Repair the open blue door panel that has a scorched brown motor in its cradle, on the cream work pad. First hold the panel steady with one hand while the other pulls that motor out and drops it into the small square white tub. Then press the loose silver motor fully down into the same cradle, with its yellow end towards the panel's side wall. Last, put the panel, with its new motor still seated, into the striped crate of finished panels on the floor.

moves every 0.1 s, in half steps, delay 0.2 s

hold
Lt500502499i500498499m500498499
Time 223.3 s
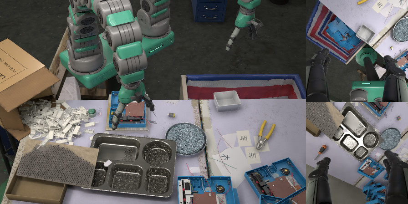C545 R485728461500600500578500563126t500425646i512574647m488574647e459646517 L593731570500600500422500437126t500575645i512426647m488426647e553641615

Lt500510494i500490495m500490495
Lt500519488i500480489m500480489
Lt500522483i500476484m500476484
Lt500517486i500481487m500481487
hold
Lt500504496i500496496m500496496
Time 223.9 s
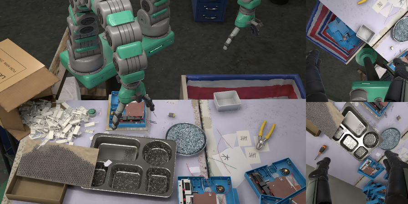C545 R485728461500600500578500563126t500425646i512574647m488574647e459646517 L593731570500600500422500437126t500596632i512405634m488405634e553641615

hold
hold
R495508507499494499500t500506500i500494500m500494500 L485506495500502500500
R491518517500486497500t500512500i500489500m500489500 L461516490500506500500
R486530529500478494500t500511500i500489500m500489500 L436526483500512500500
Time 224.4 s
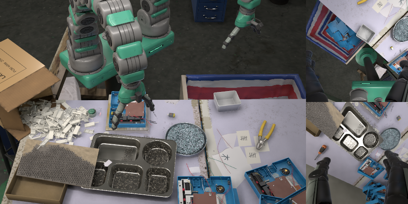C545 R485729462500600500577500564126t500427646i512572647m488572647e459646518 L592731570500600500422500438126t500602626i512399630m488399630e552641614

R481542539500470492500t500509499i500490499m500490499 L418534478500516500500
R478546541499466490500t500507500i500489500m500489500 L406538474500516500500
R478546544500466492500t500506500i500489500m500489500 L401540474500516500500
R477546543500466492500t500506500i500488500m500488500 L402536473499516501500
R477546543500464492500t500506500i500489500m500489500 L401538474499516501500
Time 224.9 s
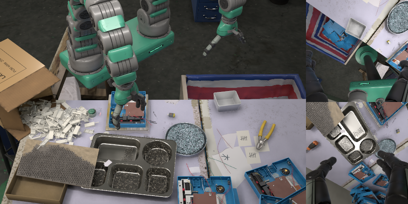C545 R481739471507600501558495581094t500442646i512553647m488553647e451645524 L571740564501600500414501448126t500602626i512399630m488399630e538642610

R478546544500464492500t500507500i500489500m500489500 L404538471499518501500
R480546543499466490500t500508500i500488500m500488500 L402540473501518501500
R477548543502466490500t500509500i500488500m500488500 L401540474501516501500
R475546541502464490500t500509500i500495500m500495500 L402538473499516501500
R477546543500464492500t500509500i500495500m500495500 L402538473499516501500e450516478
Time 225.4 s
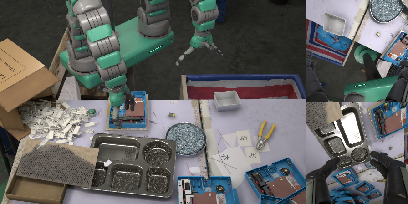C545 R476750482514599503532493594069t500452646i512538647m488538647e441647526 L548750558500600501408501461126t500602626i512399630m488399630e526644605

R477546543499466490500t500510500 L402540476499518501500
R478548544499466490500t500501500i500498500m500498500 L402540476499518501500
R477546543500466492500t500507499i500492499m500492499 L402540473499516501500
R480540537502470493500t500503500i500499500m500499500 L402540473499516501500
R486530526502478493500t500505500e452532489 L402538473499516501500
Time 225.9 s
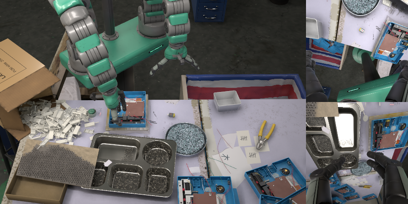C545 R470763493521597508500492600052t500463646i512531647m488531647e428653526 L522760551500600500403500475126t500602626i512399630m488399630e510649598

R492518515502486496500e462524491 L402538473499518501500
Re482512495 L404540471499518501500
L409546474499516501500
L415552475499514501500
L427554477499510501500
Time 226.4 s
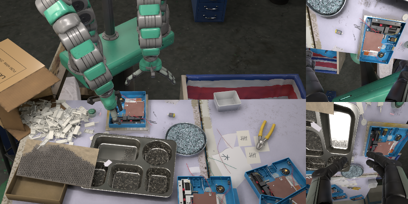C545 R467768498523597512485491599045t500468646i512530647m488530647e419659524 L497771544501600500400501491126t500602626i512399630m488399630e493656590

L442558477499506501500
L454564482
L463568483
L474560486
L481548491
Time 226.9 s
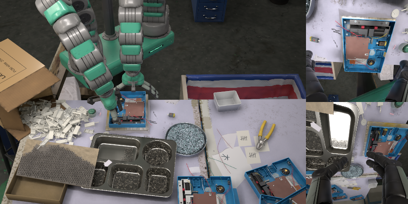C545 R467768498523597512485491598045t500468646i512530647m488530647e419659524 L480786538501600500400501497126t500602626i512399630m488399630e480667580

L489528494
hold
hold
hold
hold
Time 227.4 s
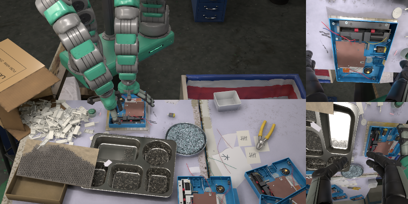C545 R467768498523597512485491598045t500468646i512530647m488530647e419659524 L476795536500600500400500497126t500602626i512399630m488399630e476674575

L494508505t500497502i500502501m500502501
L488516511i500502502m500502502
L484526512t500498502i500501501m500501501
L484532509500502500500
L491536505
L497536500
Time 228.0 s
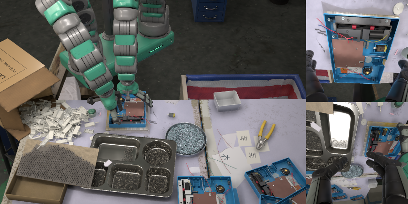C545 R467768498523597512485491598045t500468646i512530647m488530647e419659524 L474798538500600500400500497126t500599627i512401631m488401631e474676575

L500530500
L500520500
L500508500
hold
hold
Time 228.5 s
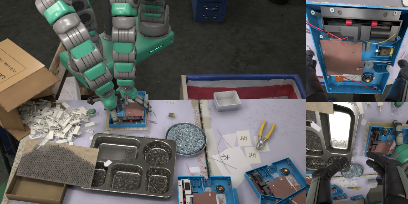C545 R467768498523597512485491599045t500468646i512530647m488530647e419659524 L473806539500600500400500498126t500599628i512401631m488401631e473682572

Lt500495505i500505503m500505503
Lt500489509i500511506m500511506
Lt500488510i500511507m500511507
Lt500487509i500511507m500511507
Lt500496502i500501500m500505503
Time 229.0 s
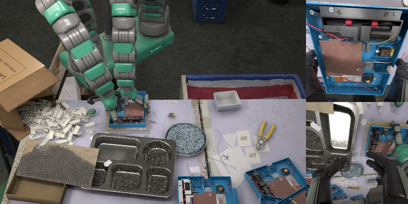C545 R467768498523597512485491598045t500468646i512530647m488530647e419659524 L473806539500600500400500498126t500592634i512408635m488408635e473682572

Lt500488506i500508504m500511506
Lt500479509i500515506m500518508
L500502500t500476510i500517508m500521509
Lt500477510i500517508m500521509
Lt500477510
hold
Li500517508
hold
L501500499500498500500
L503496497500494500500
L506494495500484500500
L510494491500474500500
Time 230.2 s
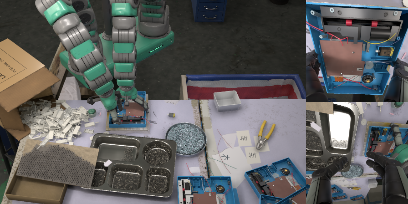C545 R467768498523597512485491598045t500468646i512530647m488530647e419659524 L473806539500600500400500497126t500589636i512411636m488411637e473682572

L513496488500466500500
L515498489500464500500
L515500489500462500500
L515500489500464500500
L513504491500470500500
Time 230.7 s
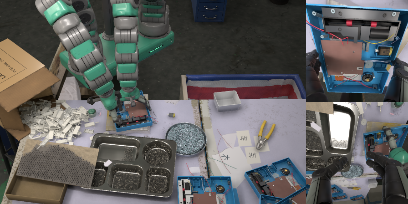C545 R467768498523597512485491598045t500468646i512530647m488530647e419659524 L476805536500600500404500471126t500588637i512412637m488412637e474682571

L509506492500480500500
L504508496500490500500
hold
hold
L501508501t500485507i500512506m500514507
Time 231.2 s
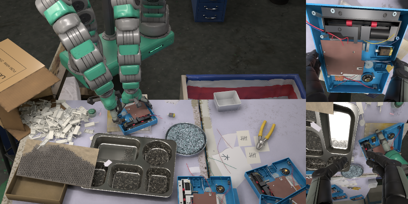C545 R467768498523597512485491599045t500468646i512530647m488530647e419659524 L478805534500600500412500453126t500588637i512412637m488412637e475683570

L501508501500498500500t500496502i500503502m500504502
Lt500501500i500499500m500499500
Lt500501499i500498499m500499499
Lt500501499i500498499m500498499
Lt500501499i500498499m500498499
Lt500506495i500493496m500492496
Lt500511491i500490494m500490494
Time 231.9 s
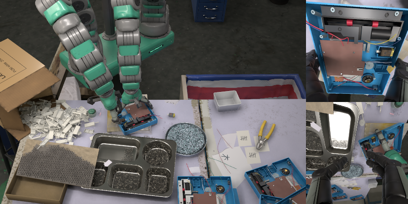C545 R468768498523597512485491598045t500468646i512530647m488530647e419659524 L478806534500600500412500452126t500592634i512409635m488409635e475684570

Lt500509492
Lt500505496m500496497
hold
Li500499499
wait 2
L500488500
L500476500
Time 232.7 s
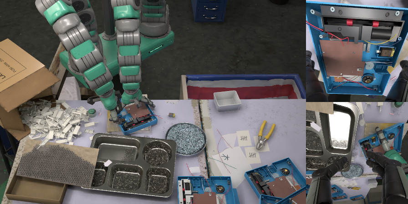C545 R467768498523597512485491598045t500468646i512530647m488530647e419659524 L478806534500600500412500452126t500602626i512398629m488398629e475684569

L503466500500494500500
L504466502499486501500e508472515
L506472503499476501500
L504482504500468503500
L507486502500464503500
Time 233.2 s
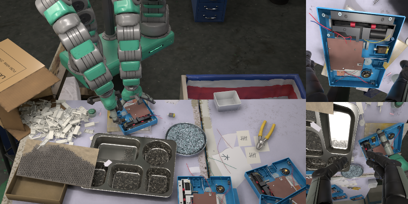C545 R467768498523597512485491598045t500468646i512530647m488530647e419659524 L479800534500600499414499448126t500602626i512398629m488398629e475679572

L508486503497464503500
L506488503499470501500
L504492502499478501500
L501494499
hold
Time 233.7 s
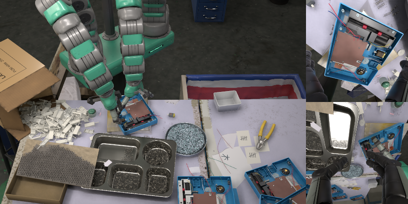C545 R468768498523597512485491598045t500468646i512530647m488530647e419659524 L481796535498600497433496426126t500602626i512398629m488398629e476676576

hold
hold
Lt500499501i500501501m500501501
Lt500493507i500508506m500508506
Lt500483514i500518513m500518513
Lt500477517i500524515m500524515
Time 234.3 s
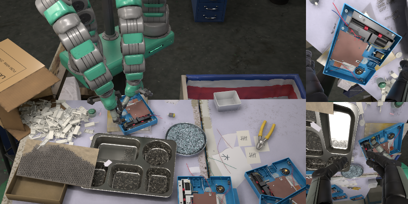C545 R467768498523597512485491598045t500468646i512530647m488530647e419659524 L481795535498600497437496423126t500602626i512398629m488398629e476676576

Lt500480513i500520512m500520512
hold
Li500506503
hold
Lm500501500
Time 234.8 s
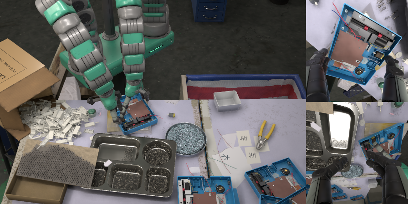C545 R467768498523597512485491598045t500468646i512530647m488530647e419659524 L481795535498600496437496423126t500576645i512424646m488424646e476676576

R498504507 Lt500494500i500506500m500506500
R498512515e484510504 Lt500489500i500512500m500512500
R496520525e481514506 Lt500489500i500511500m500511500
R494526535 Lt500491499i500511499m500510499
R492528539 Lt500493500i500511500m500510500
R494528541 Lt500494500i500511500m500511500
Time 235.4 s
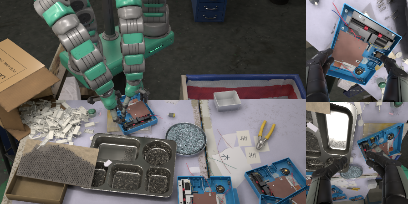C545 R467771501523597512485491599045t500468646i512530647m488530647e417661525 L481795535498600497437496423111t500565646i512437647m488437647e476676576

R495530542 Lt500494500i500505500m500510500
R494530541 Lt500493500i500505500m500504500
R495530537499498499500 Lt500493500m500503500
R495530537 Lt500498500i500506500m500505500
R497528527 Lt500502500i500502500m500501500
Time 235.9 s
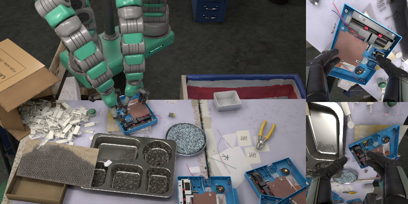C545 R466778511523597512486491599045t500468646i512530647m488530647e417663528 L481795535498600497437496423087t500554646i512449647m488451647e476676576

R500528524 Lt500499500
R502530520 L500500500t500492500i500506500m500506500
R504530516 Lt500498500i500499500m500499500
R504526513 Lt500500499
R501520510
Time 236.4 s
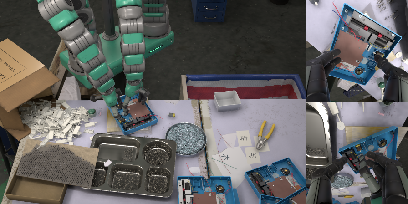C545 R465786519523597512484492598045t500468646i512530647m488530647e419666528 L481795535498600496437496423078t500549646i512454647m488454647e476676576

R500512506
hold
R501502501
hold
hold
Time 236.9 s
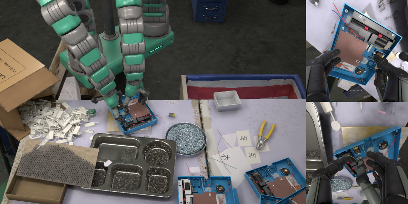C545 R466791521523597512484492598045t500468646i512530647m488530647e421669526 L481795535498600497437496423080t500549645i512452647m488452647e476676576

Rt500511500i500491500m500516501
hold
Rm500514500
Rm500508499
hold
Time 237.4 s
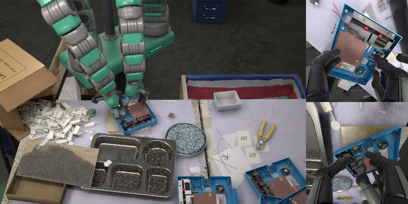C545 R466791521523597512484492598040t500476646i512524647m488541648e421669526 L481795535498600496437496423080t500549645i512452647m488452647e476676576

hold
hold
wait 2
R500508500 L499508499
R501514501 L497516494
R501516501 L499522496
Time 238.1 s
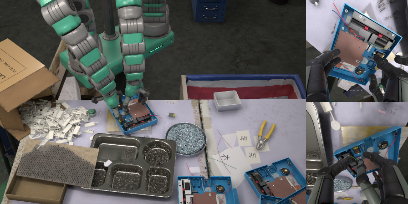C545 R466791521523597512484492598039t500479646i512521647m488549647e421669526 L481795535498600497437496423080t500549645i512452647m488452647e476676576

R501514501 L499522499
R501514501 L500520500
R501514501 L500516500501500499500
R503512500500500500500 L501512499504500496500
R503512500 L501514499507500493500
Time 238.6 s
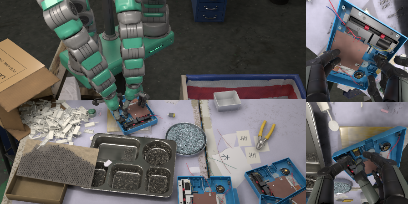C545 R466795521523597512484491598039t500479646i512521647m488549647e423671524 L480800534498600497437496423080t500549645i512452647m488452647e476679574

R503512500 L501516501510500493500m500501500
R501510501 L500516500509500495500
R500508500 L499514499507500493500
R499508501 L500514500507502493500t500503501
R499508501 L500514500506502495500t500505501i500499500
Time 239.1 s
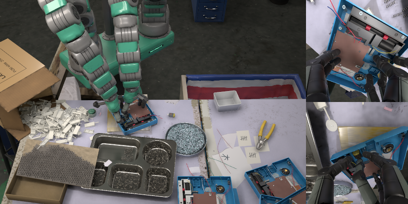C545 R467798522523597512484491598039t500479646i512521647m488549647e425673522 L481801534503600504437506423077t500547645i512453646m488452646e472683571

R500506500 L500512500504500496500m500499501
R500504500
Rt500499500 Lt500504500
Rt500498501 Li500499501
Rt500497501 Lt500505500
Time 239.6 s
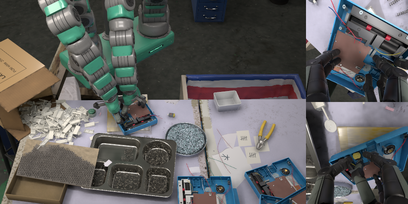C545 R467799522523597512484491598038t500480645i512521647m488549647e425675521 L480802534509599510437514423077t500547646i512452646m488453646e469686569

Rt500496501 Lt500506500m500498501
R503504500
R504508502t500495501
R504510502t500494501 Lt500507499
R503508500t500493501 Lm500497501
R503506497t500491502 Li500498500
Rt500490503 Lt500508499
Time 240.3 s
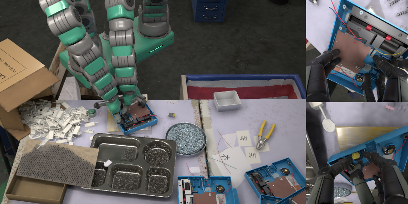C545 R467800522523597512484491598037t500481645i512521647m488549647e426675521 L481802534509599510437514423077t500547646i512452647m488453647e469686569

Lm500497500
hold
Ri500502500
Rt500492503 Lt500507500i500501500
R500502497i500503500 Lm500500501
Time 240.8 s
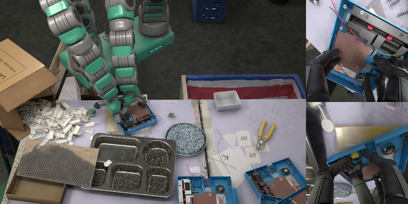C545 R467800522523597512484492598038t500480645i512520647m488549647e426675521 L481802534509599510438514423081t500549645i512451647m488451646e469686569

R499500496
R499502496 Lt500503500
R499504496t500501499i500500501 Lt500496500i500503500m500503500
R499508496i500499501 Lt500493500i500505500m500505500
R500508497t500501498i500498501 Lt500493500
R500506500
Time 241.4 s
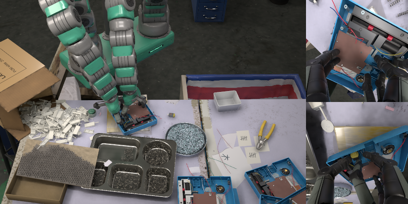C545 R467800522523597512484491598039t500480646i512522646m488549647e426675521 L481802534509599510438514423081t500549645i512451646m488451647e469686569

R500504500t500498500i500503501 Lt500496500
Rt500496502i500506502 Li500504500m500504500
Ri500507501 Lt500498500i500503500
Rt500503502i500496501 Lt500499500i500502501m500502501
Rt500508499i500491497 Li500501501
Rt500509498 Lt500501500
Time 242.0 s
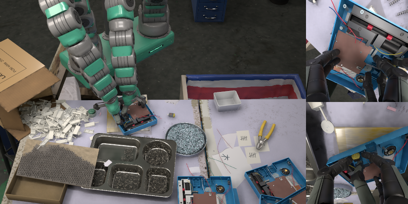C545 R466801522523597512484491598035t500481644i512518647m488549647e426676520 L480803534509599510437514423079t500547645i512452646m488451646e469687569

Rt500509497i500494497 Lm500502500
Lm500502500
hold
Rt500507498i500493498 Lm500501500
Li500501500
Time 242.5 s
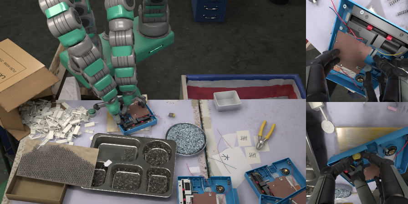C545 R467801522523597512484492598030t500485645i512516646m488549647e426676520 L480802534509599510437514423079t500548645i512451646m488451646e469686569

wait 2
R500500500 L503504500493500507500
R500496500 L503500500487500512500
R500494500 L504498502484500515500
R499492501 L503496503482500513500t500501500
R499490501 L503496503482500513500i500502501m500503501
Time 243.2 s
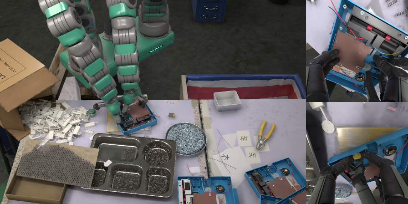C545 R467801522523597512484492598030t500485645i512516647m488549647e426676520 L480802534504600505437507423081t500548645i512451646m488450646e470684570

R496486498 L501498501481502515500m500503501
R490482495 L501500504487502512500i500502501m500504501
R485476492 L500502503491500508500i500502501m500504501
R483464491
R484454488 Li500502501m500505501
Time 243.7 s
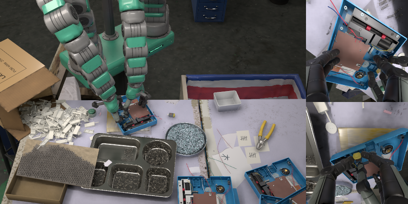C545 R465797521523597512484491598030t500486645i512516647m488549647e423673522 L481800535494600493436491423081t500549646i512451646m488450646e479678574

R488468492 Li500502501
hold
R500500500 Lm500504501
hold
L501504499i500501501m500504501
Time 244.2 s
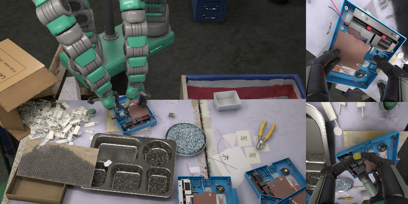C545 R462790519523597512484492598030t500486645i512516647m488549647e417669526 L481799535494600493437490423080t500549646i512452647m488452646e480677575

R500494500 L510488505
R499488499e501490507 L519466509
R499486499 L532442517i500499500m500499500
R497486500 L541430522i500499499
R497486500 L551430529m500497499
R501484499 L561434534501502499500
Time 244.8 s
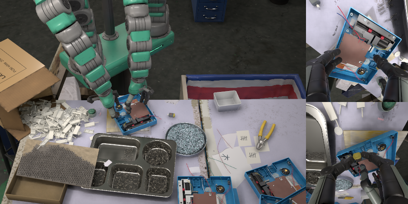C545 R462788519523597512484492598030t500486645i512516647m488549647e417667528 L484793536493599491437489423078t500549646i512453647m488455647e483672579

R515480502 L575448540503502497500
R531474507 L584456545504502496500
R547470514 L590466548504502496500e559468535
R561468517 L592472551506502497500
R575472521500502500500 L595474554507502496500
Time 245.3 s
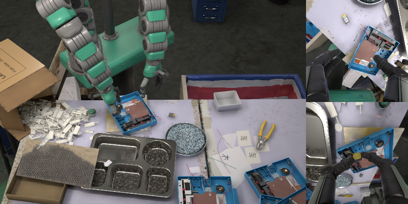C545 R466782520523597512484491598030t500486645i512516647m488549647e419663531 L504776547494599492436490424080t500549646i512452647m488452646e498658593

R584482524499504501500 L595474554506502495500
R589492527499504501500 L594474553506502495500
R592496527497504500500 L594474553504502496500
R595498527496506498500 L592474554504504496500
R596498526496506498500 L592474557506504495500
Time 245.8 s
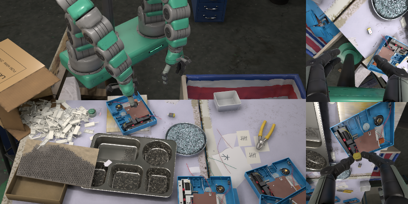C545 R484777525522597511487492599030t500486645i512516647m488549647e434659535 L525770560496600495434493425080t500549646i512452647m488452646e510653601

R596498526496506498500e594496528 L589476559506502495500
R596498526496506498500e593498531 L589476562504502496500
R595500524496506498500e590500534 L588478564504502496500
R595500527497506500500 L586480565504500496500
R596500526497506500500 L583482570503498497500e553488549
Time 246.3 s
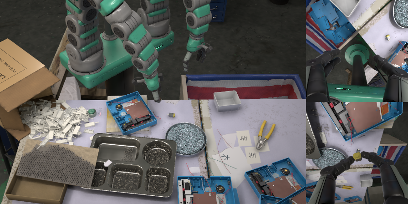C545 R509777532522597507491495600030t500486645i512516647m488549647e459658541 L549764575499600498432497426080t500549646i512452647m488452646e524648612

R596498526496506498500 L580482573503496500500e555488555
R594498526496504498500 L577482576503496500500e550490555
R595498524496504498500 L576484577501496499500e544492554
R595500524496506498500 L571486581501496499500e541492557
R596500526494506500500 L568488581501496499500
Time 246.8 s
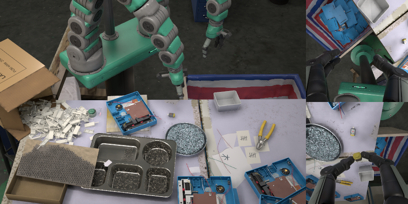C545 R534777539521598503496498600030t500486645i512516647m488549647e482659550 L570759593499600499434499425080t500549646i512452647m488452646e538645626

R598498524496506498500 L568488584501496499500
R594502526496506498500 L568488584501496499500
R595498524496506498500 L568488584501496499500
R594502523494506500500 L566488581501496499500
R591512523496506498500 L554490565500496500500
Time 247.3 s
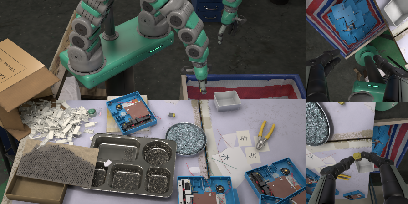C545 R559777546520598499501501600030t500486645i512516647m488549647e503664561 L588755615500600499436499423080t500549646i512452647m488452646e549644641

R584520521496504498500 L538494544
R569536516 L519498524
R552544512
R534556507500502497500
R524558505
